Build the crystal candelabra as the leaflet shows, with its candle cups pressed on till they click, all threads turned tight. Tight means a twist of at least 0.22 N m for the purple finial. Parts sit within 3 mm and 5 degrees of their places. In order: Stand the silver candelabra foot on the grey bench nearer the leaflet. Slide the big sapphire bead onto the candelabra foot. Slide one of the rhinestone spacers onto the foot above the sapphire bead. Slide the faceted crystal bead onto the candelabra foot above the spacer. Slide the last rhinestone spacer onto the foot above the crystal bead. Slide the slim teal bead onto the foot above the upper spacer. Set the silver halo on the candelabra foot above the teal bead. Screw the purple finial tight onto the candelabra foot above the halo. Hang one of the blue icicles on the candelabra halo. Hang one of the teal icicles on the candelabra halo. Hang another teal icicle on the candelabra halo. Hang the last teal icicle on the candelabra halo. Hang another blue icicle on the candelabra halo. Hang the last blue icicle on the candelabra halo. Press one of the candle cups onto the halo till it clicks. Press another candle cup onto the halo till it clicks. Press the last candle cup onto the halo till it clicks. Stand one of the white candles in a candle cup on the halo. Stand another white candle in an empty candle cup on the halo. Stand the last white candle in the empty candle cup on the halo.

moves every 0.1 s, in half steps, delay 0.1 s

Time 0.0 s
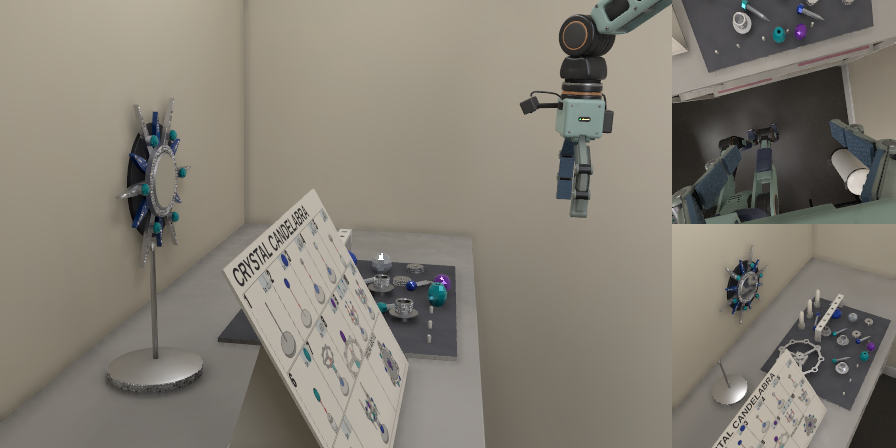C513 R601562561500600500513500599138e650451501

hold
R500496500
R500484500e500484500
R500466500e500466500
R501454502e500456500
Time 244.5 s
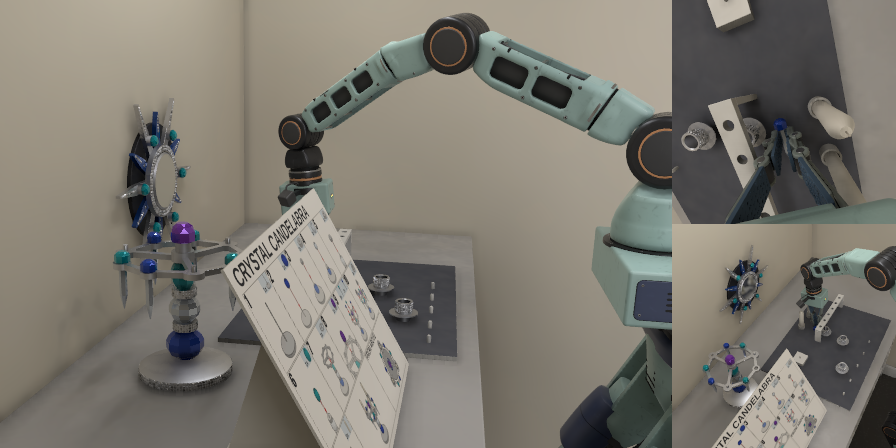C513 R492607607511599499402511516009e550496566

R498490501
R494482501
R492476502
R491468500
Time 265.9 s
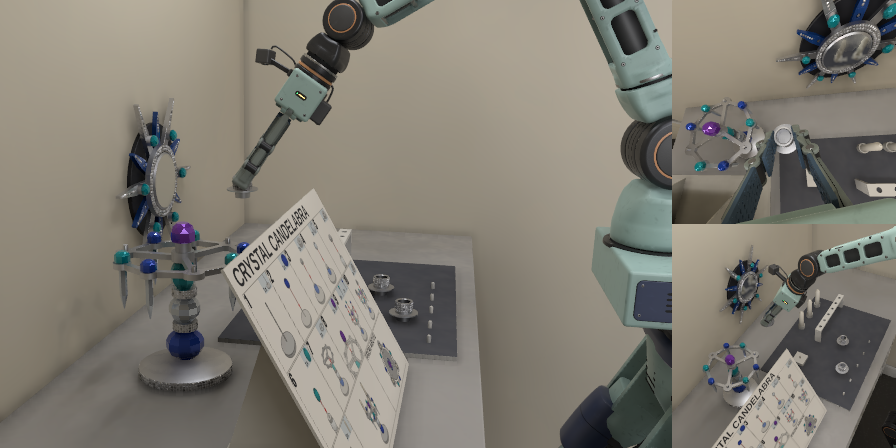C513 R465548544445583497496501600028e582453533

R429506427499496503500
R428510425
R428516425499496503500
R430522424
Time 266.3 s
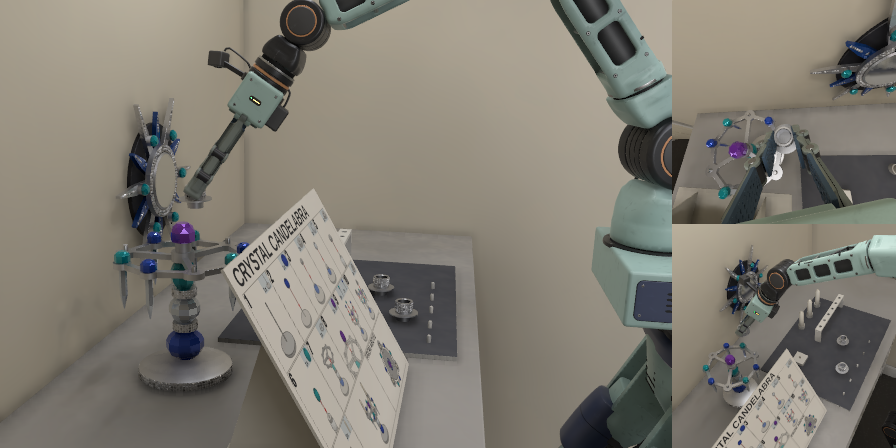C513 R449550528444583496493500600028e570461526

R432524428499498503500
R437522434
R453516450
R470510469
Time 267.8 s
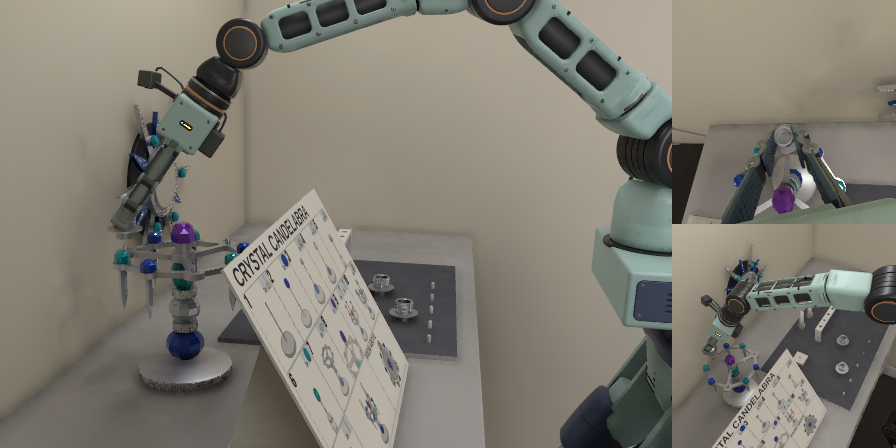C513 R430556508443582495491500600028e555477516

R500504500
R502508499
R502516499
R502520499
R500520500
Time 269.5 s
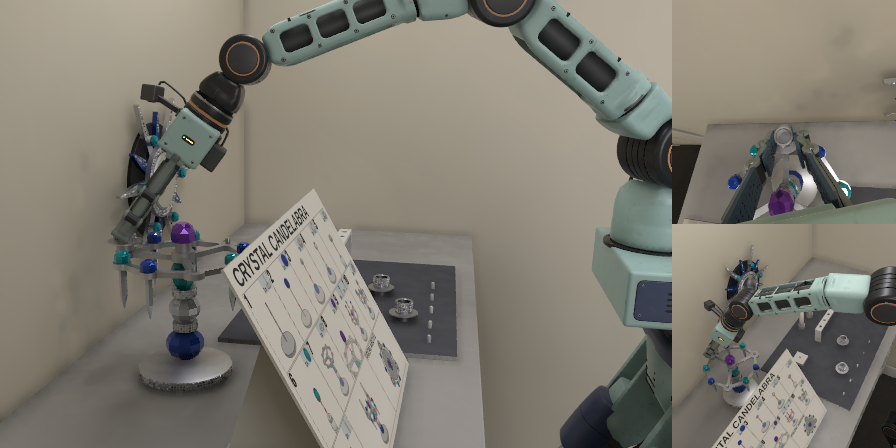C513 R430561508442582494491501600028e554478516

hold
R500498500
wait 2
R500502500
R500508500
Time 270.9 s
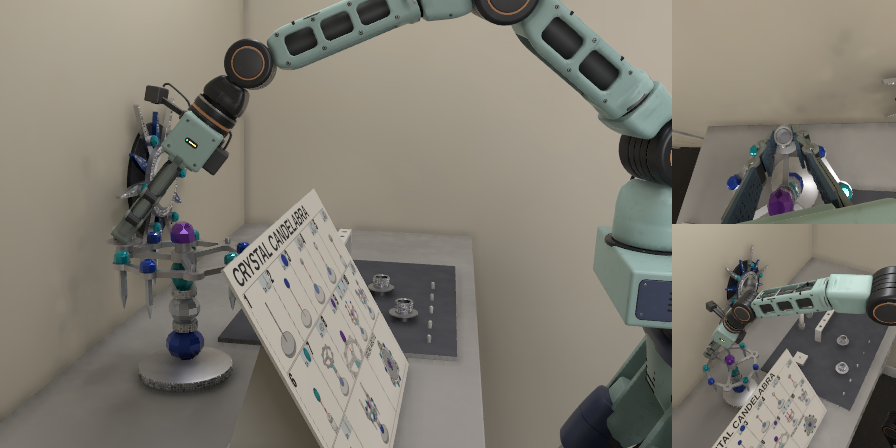C513 R430561508440580494491501600028e555478516

R500528500
R500514500
R500504500
R500498500
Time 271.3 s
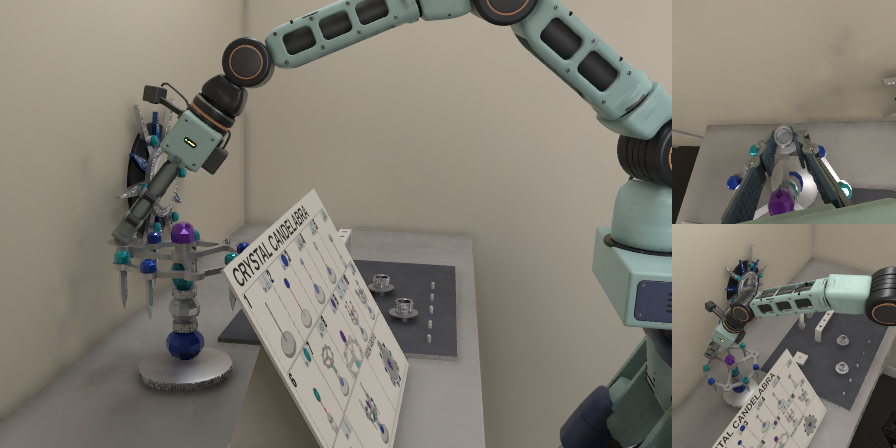C513 R430561508441581495491500600028e555478515

R500496500
R500494500
hold
hold
R500496500498498501517
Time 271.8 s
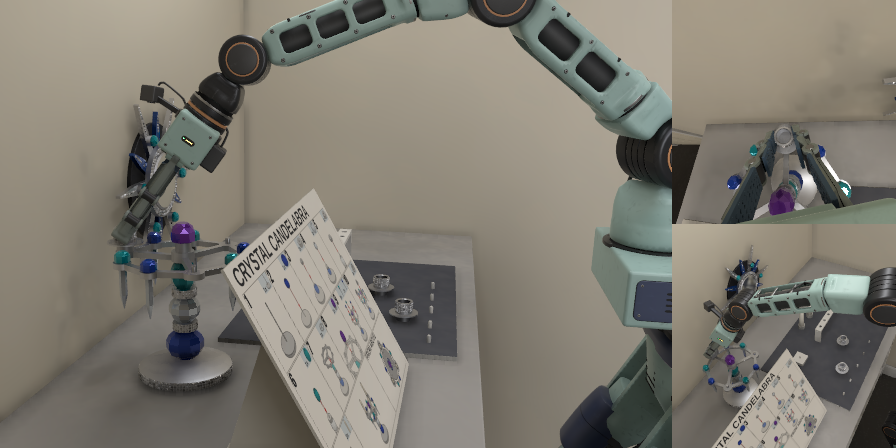C513 R430561508442582495491500600028e555478515

hold
R505492502500500500500
R514488501
R523464501
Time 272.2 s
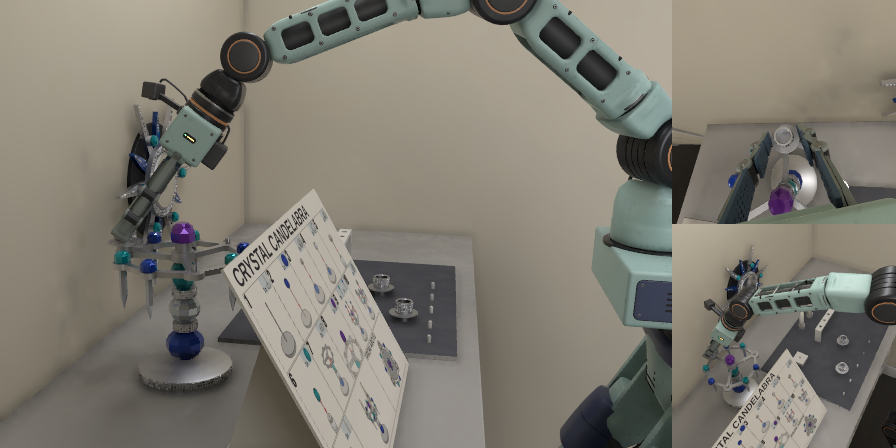C513 R431560508442581494491500600045e555477516

R530444505
R538440516501502497500
R544448531500504496500
R556470549501506493500
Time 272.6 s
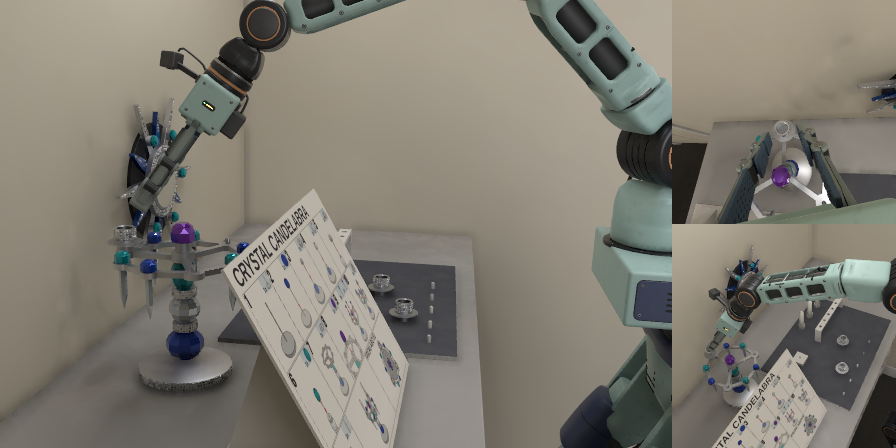C513 R438548510443582495492500600045e562469516

R569486565502508490500
R574498567499510489500
R577500572499512489500
R575502573501512488500
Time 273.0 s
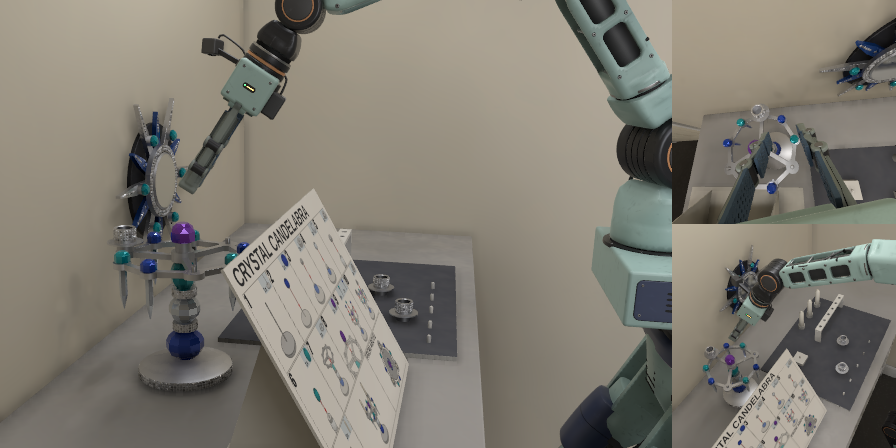C513 R453545524448585498499501600045e572460521

R578502574501512488500
R578502574501512488500
R578500574502512490500
R574500571500514491500
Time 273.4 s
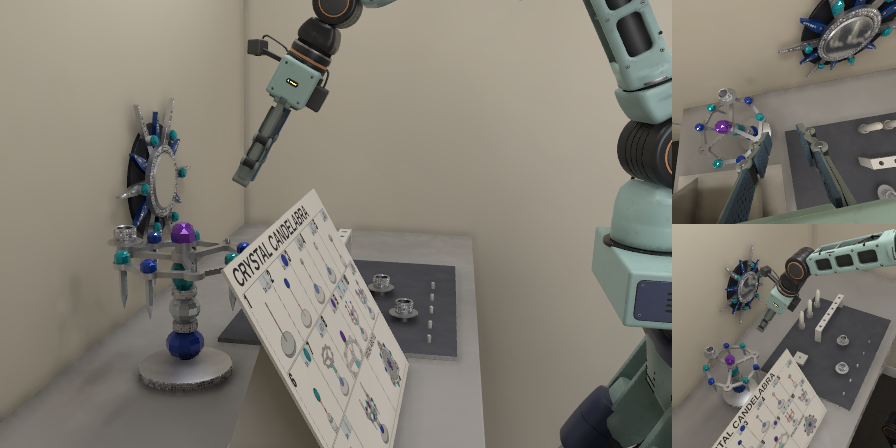C513 R470545541454589503508501600045e583453526

R577500572499516489500
R578502574499516489500
R578502574499516489500
R574502571499516489500
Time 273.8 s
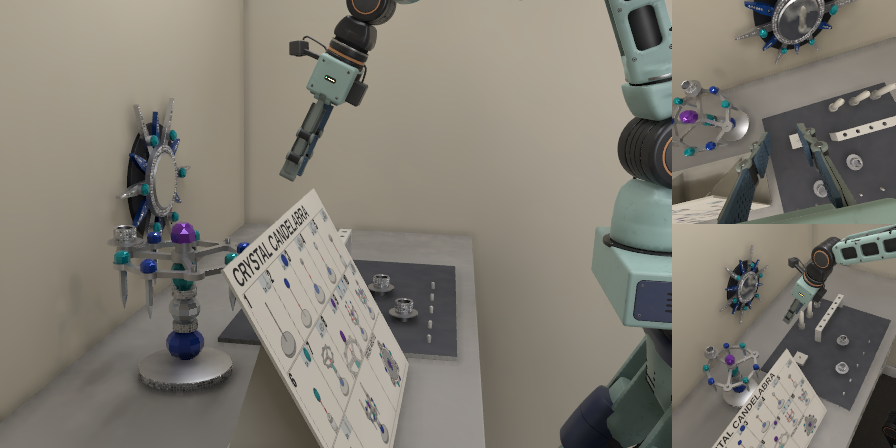C513 R488545556460592507519501598045e593448530

R573506570499518489500
R569520565499518489500
R560538557497514490500
R551562550497512490500
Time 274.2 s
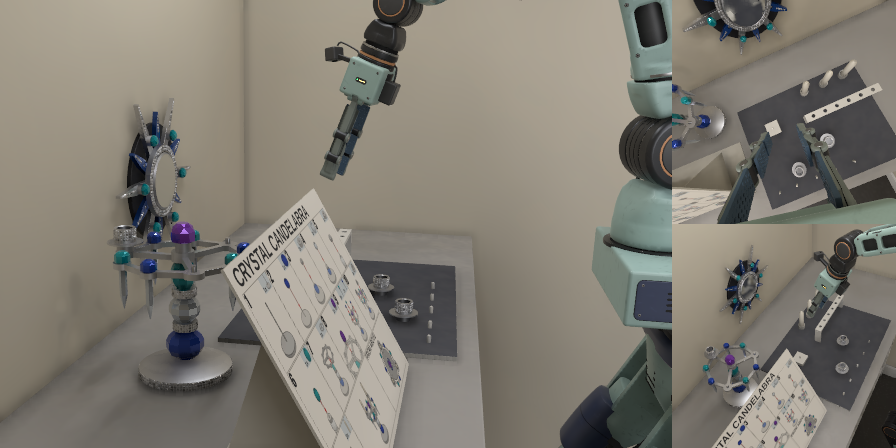C513 R504548571468594510532501595045e600446533

R546578543497512490500
R544586540497512490500
R541586539497512490500
R544588540497512490500
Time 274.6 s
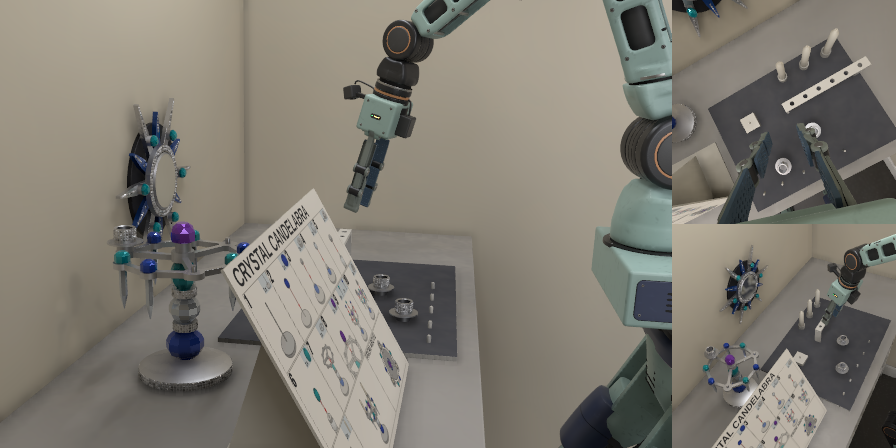C513 R514565581476596510540501592045e594448536

R544588540498512492500e449524518
R540582537498512492500
R537574535496512493500
R530558527497508495500
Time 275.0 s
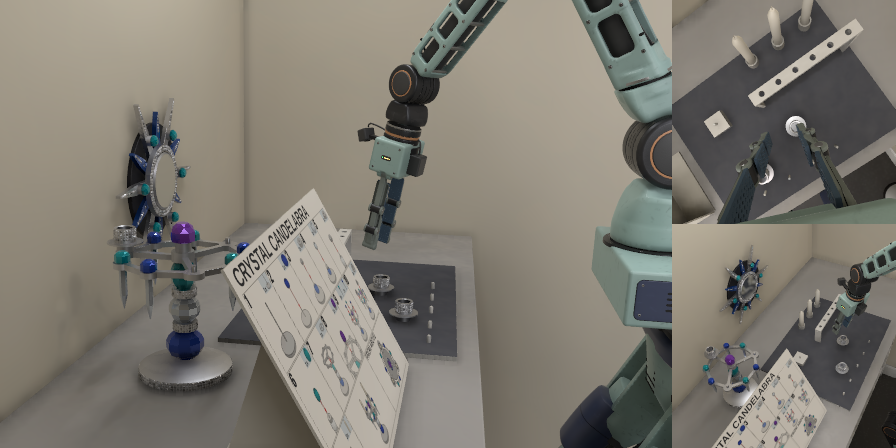C513 R523584589483598509548500588045e583453540

R518536517498504496500
R508516507
hold
hold
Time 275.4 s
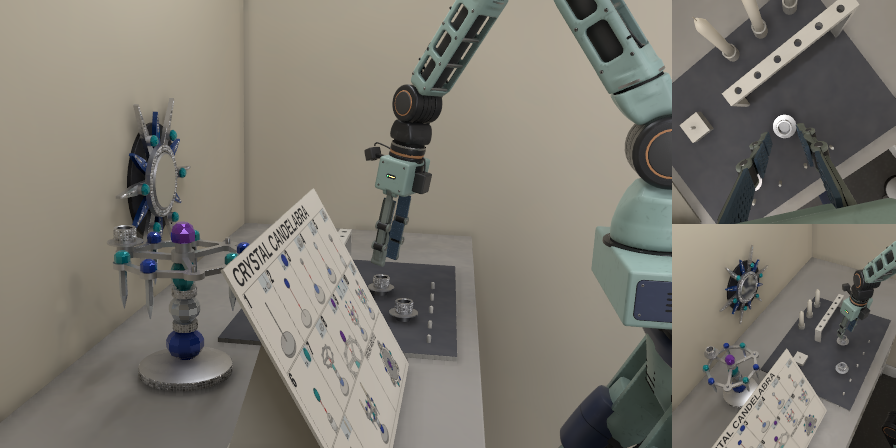C513 R527591593485599508551501586045e578456545

hold
R498514501502502499500
R496532502
R494546501
R493548504501502502500
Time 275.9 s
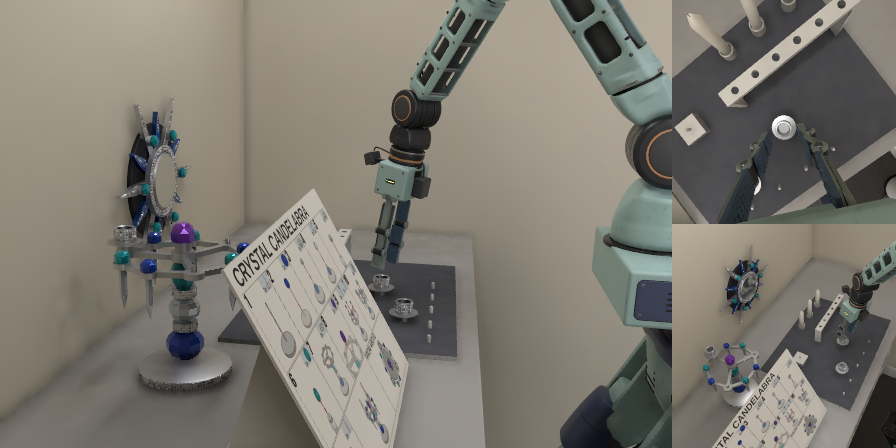C513 R527595593486599509552500586045e576458546

R495538503
R496522502
R498510501
hold
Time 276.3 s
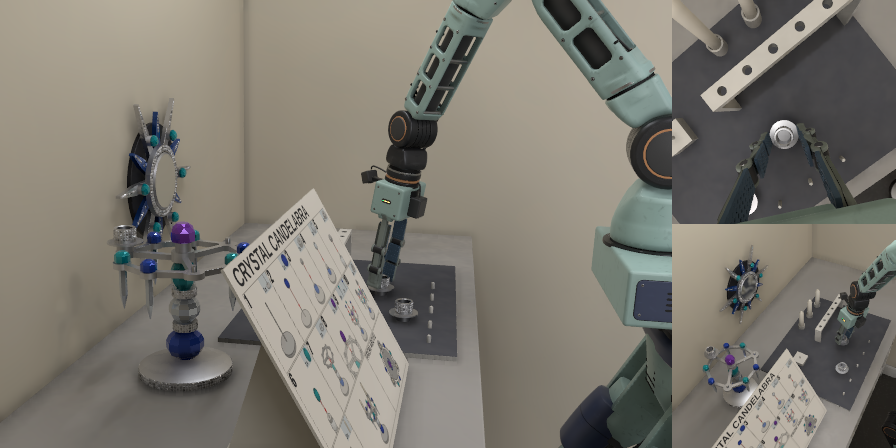C513 R525603593485598509552500585045e571462550

hold
R500498500500500500475
hold
hold
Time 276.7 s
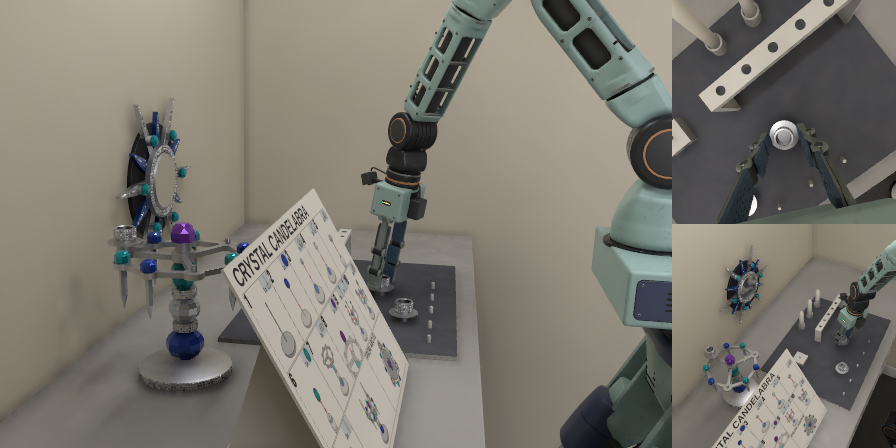C513 R525603593485598509552500585043e571462550

hold
hold
hold
hold
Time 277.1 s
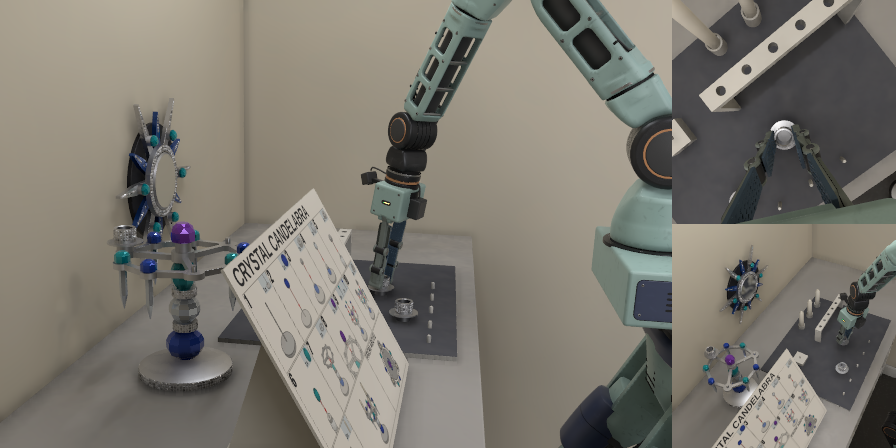C513 R525603593485598509552500585028e571462550

R500492500
R500480500
R500464500
R500454500
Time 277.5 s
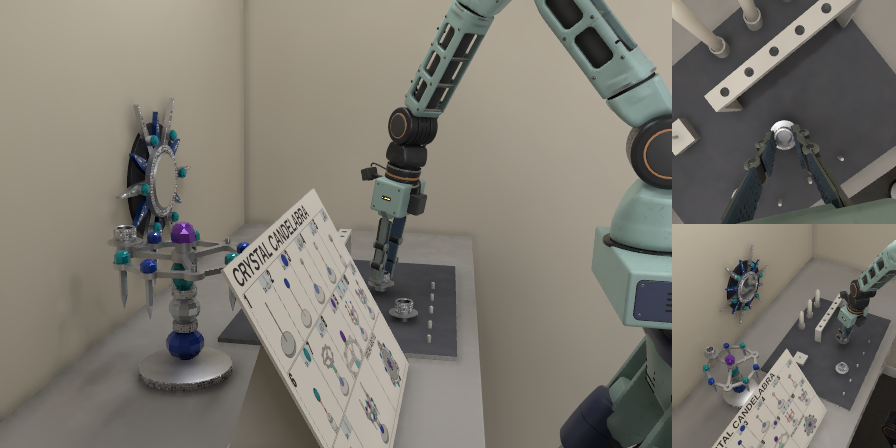C513 R525600593485598509552500585028e572461549

R500458500
R500468500
R500486500
hold
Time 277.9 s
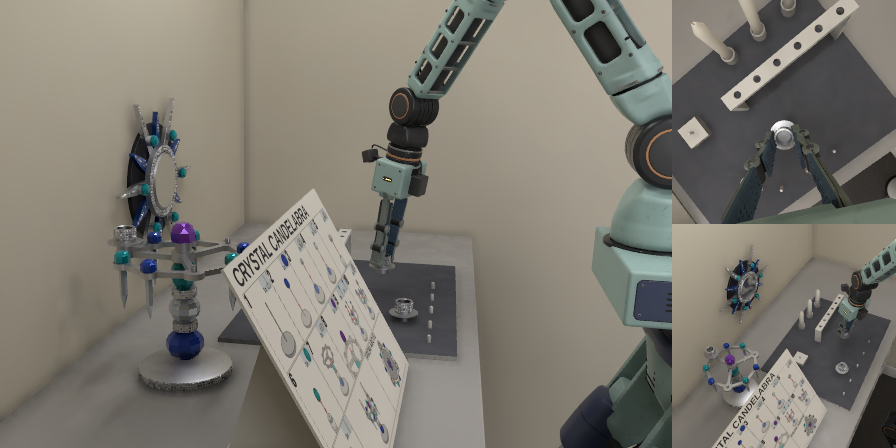C513 R525592593485598509552500585028e577457545

R500500500
hold
R499498498
R494488492500498500500
R489472483500494500500
R481450469500492500500
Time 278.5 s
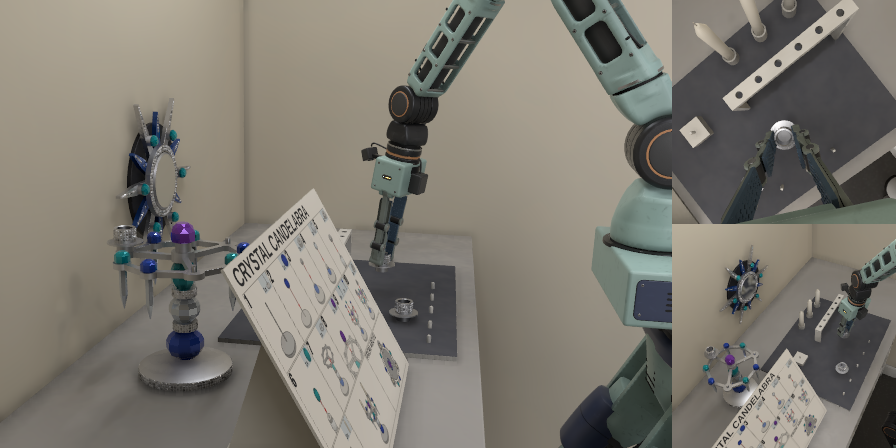C513 R525591593485598509552500586028e577457545

R474432455500488500500
R468420449500486500500
R467420447500486500500
R467418447500486500500
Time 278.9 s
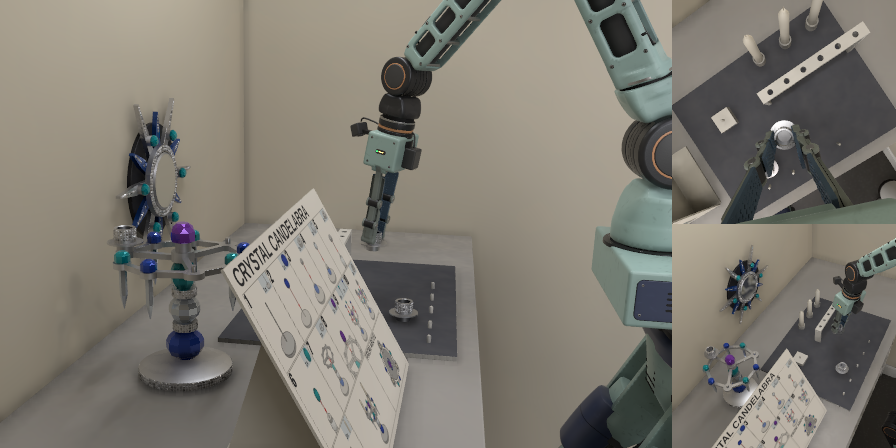C513 R519577584484598508544500590028e585452538

R467416447500486500500
R466414445500486500500
R467418447500486500500
R465420444500486500500
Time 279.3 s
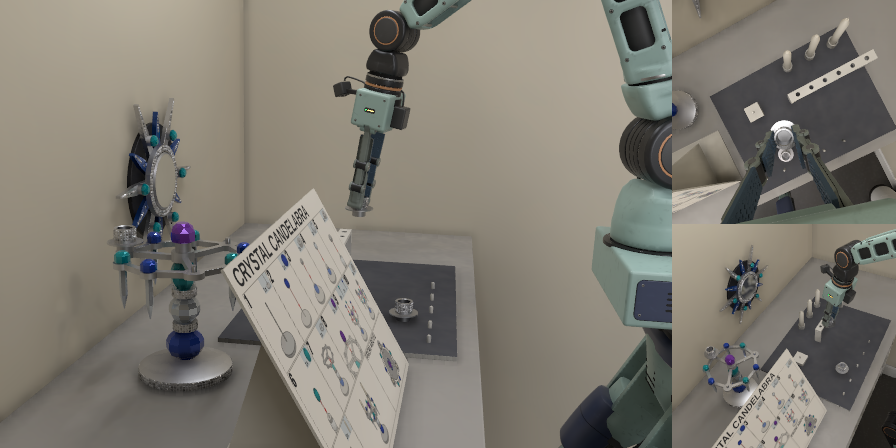C513 R512558572483598507534499594028e593448533

R464426442499486498500
R459444436498484501500
R454464427498482501500
R449484418500480500500
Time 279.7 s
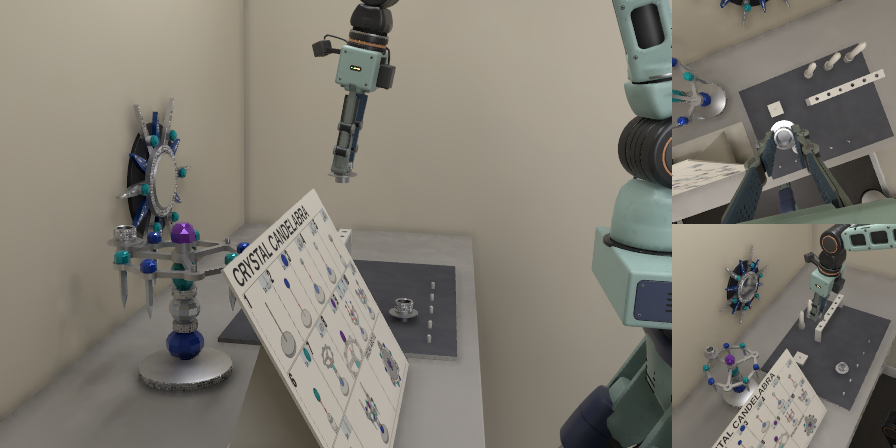C513 R504543559483598505524499597028e596447531

R445496414500480500500
R444500412500480500500e463518472
R445500409499480503500e462520471
R445502409499482503500
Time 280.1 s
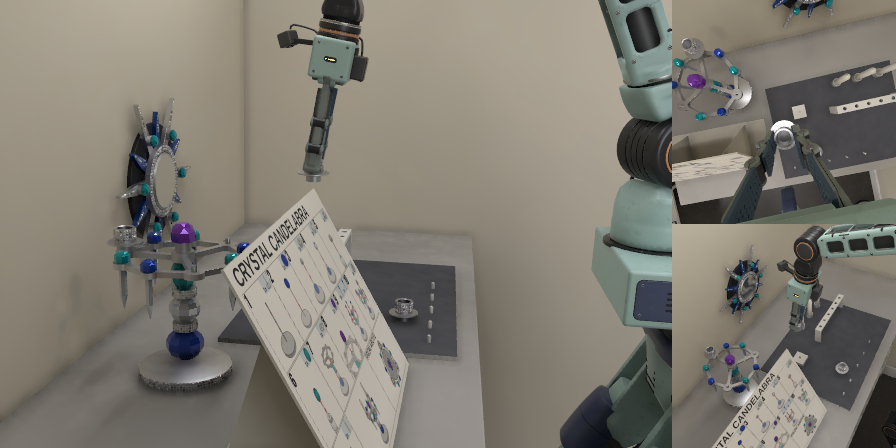C513 R492540541483599503509499600028e588450526

R446502411498482501500
R446506416498484501500
R446514416499484503500
R446524411499484503500
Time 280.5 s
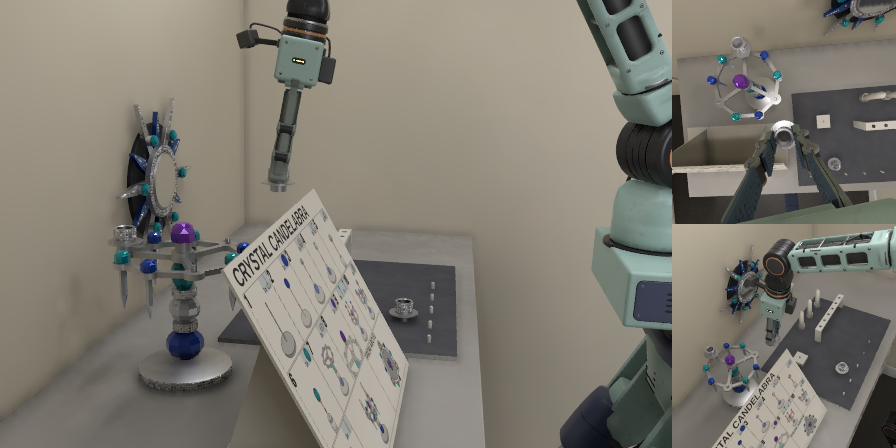C513 R480541521483598500495499600028e579456520

R448532415501486502500
R449536416498486501500
R449538416499488503500
R450536420499488503500
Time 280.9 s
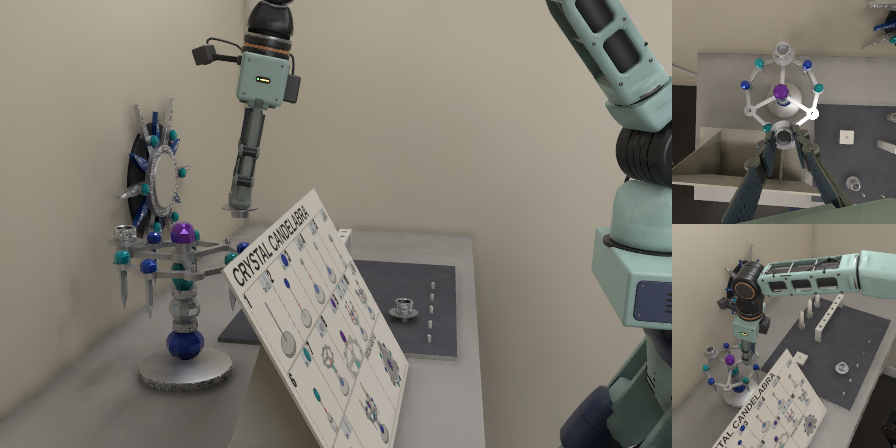C513 R468547502482598498484499599028e567466513

R453534425499490503500
R464526445498492501500
R478516467498494501500
R490506485
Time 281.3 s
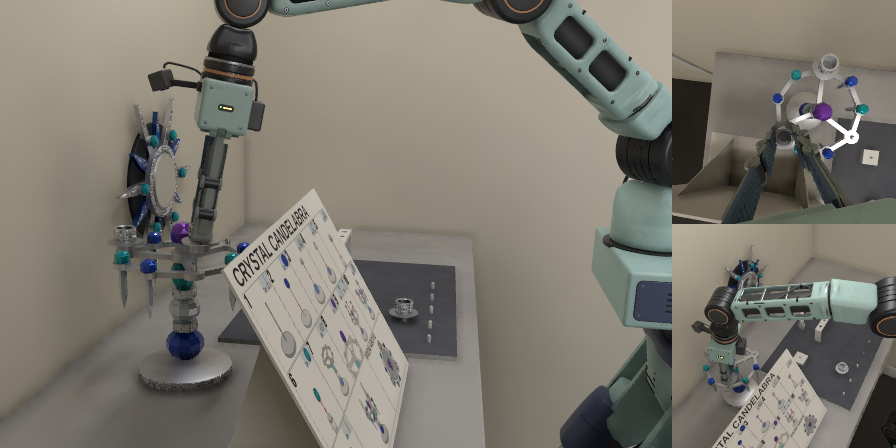C513 R458555486482598497476499597028e557478507

hold
hold
hold
R500502500
R500508500
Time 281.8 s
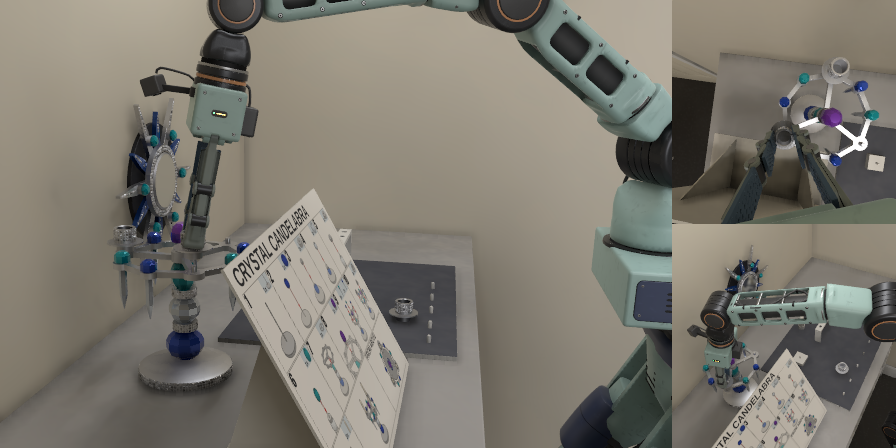C513 R457556484482598496475499597028e556480506

R501514502
R501516502
R500518500
R500518500
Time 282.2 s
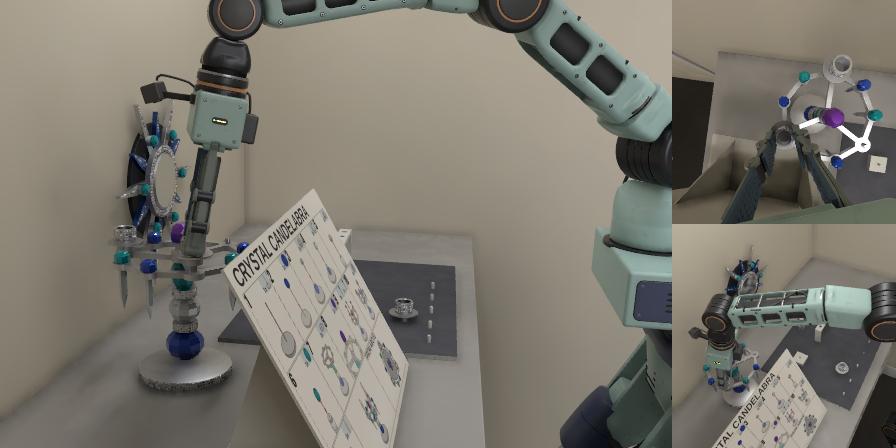C513 R457558485482598496475499597028e556480506

R500518500
R500520500
R500528500502500499500
R500536500
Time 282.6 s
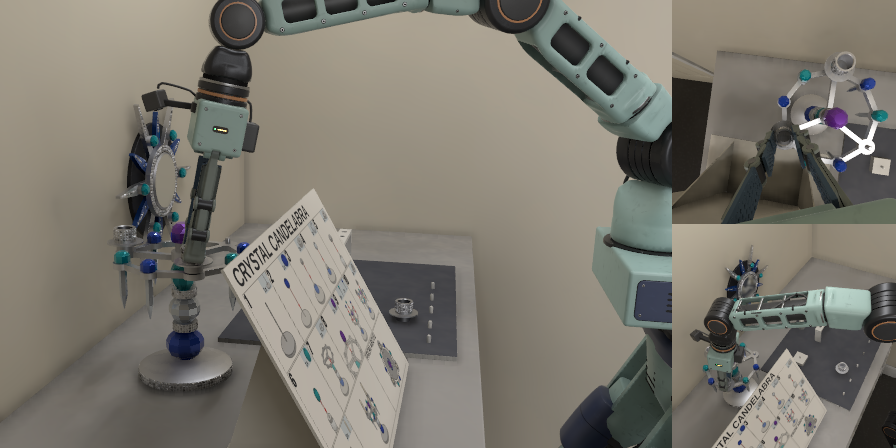C513 R457561485481598496475499597028e555480506

R500540500
R501540502
R500540500
R500538500
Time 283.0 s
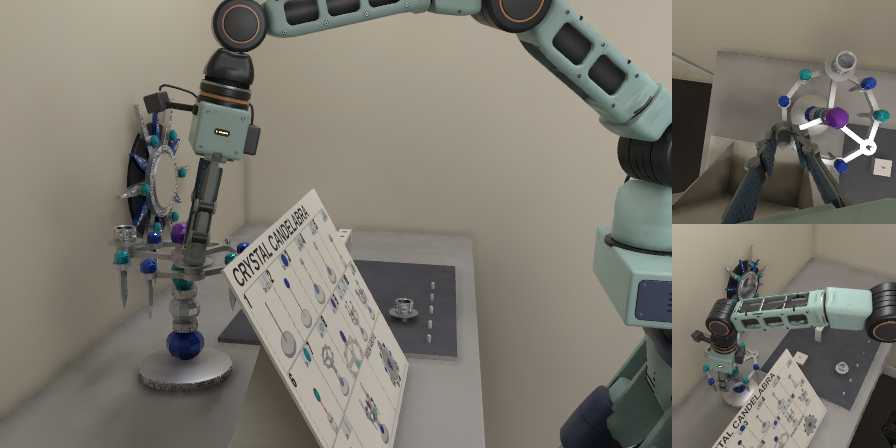C513 R457561485480598496475499597028e555480506

R500526500
R500512500
R500502500
R500496500
R500494500
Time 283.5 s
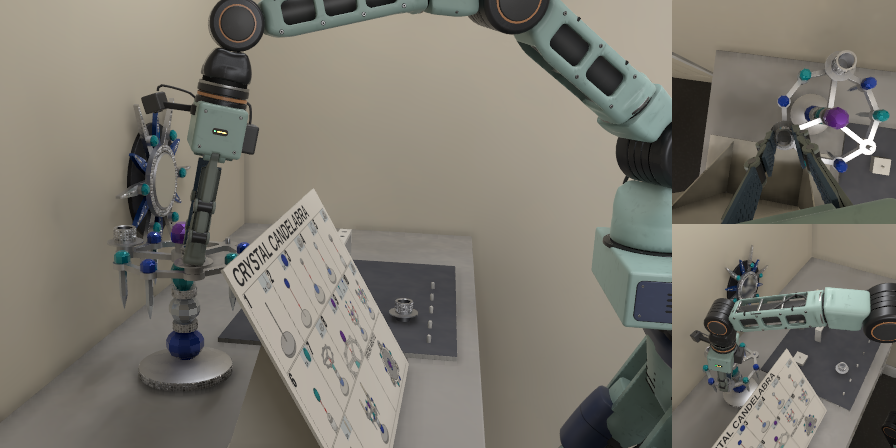C513 R457561485482598496475499597028e555481506

R500492500
hold
hold
R500496500500500500517
hold
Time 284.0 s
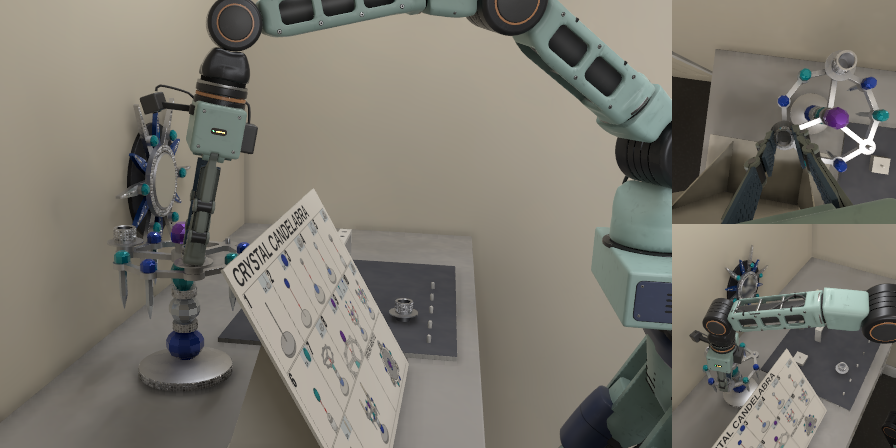C513 R457561485482598496475499597028e555481506

R503494501
R505486502
R514464509
R523448517500502500500
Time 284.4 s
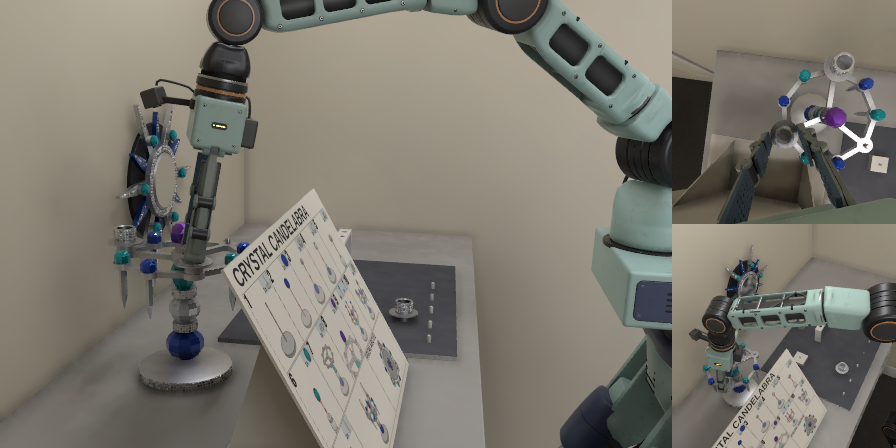C513 R458559485482598496475499597045e556480506

R539442534502504499500
R553446549501506497500
R562450560501508497500e560436520
R565454567501510497500
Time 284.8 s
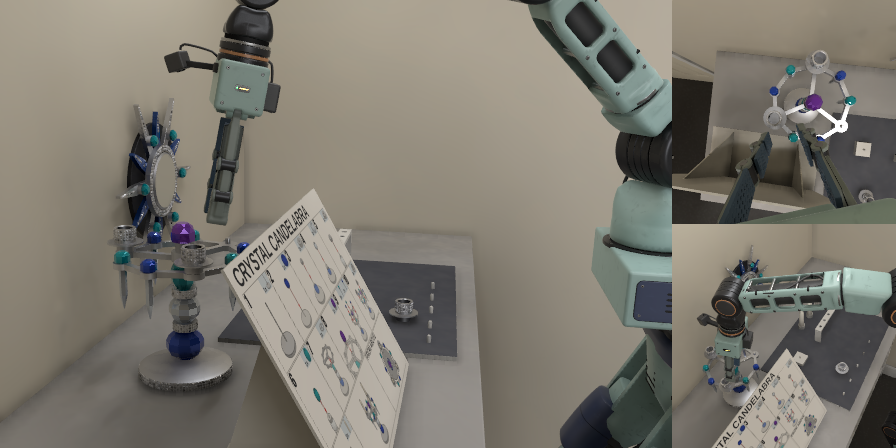C513 R465547491482598497478499598045e564469510

R566460564500510496500
R568464568500510496500
R569476570503510496500
R572486571503512496500
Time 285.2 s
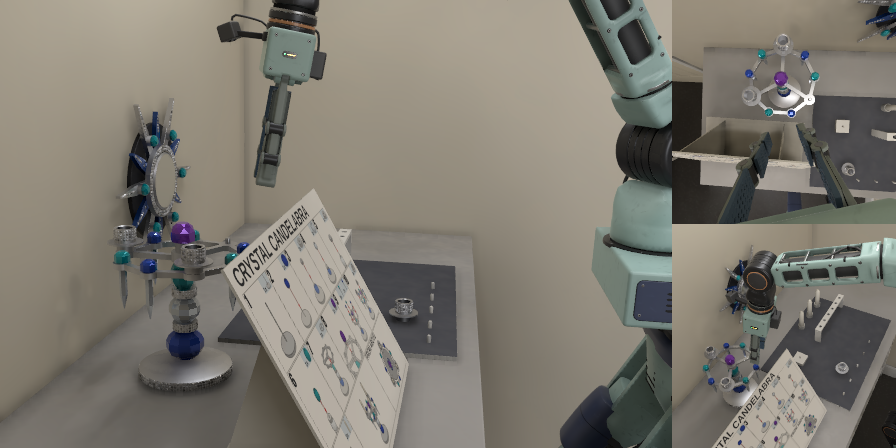C513 R480538506483599498486500599045e579456516

R574494571500512496500
R574498574500514496500
R574502574500516496500
R572504571501516497500
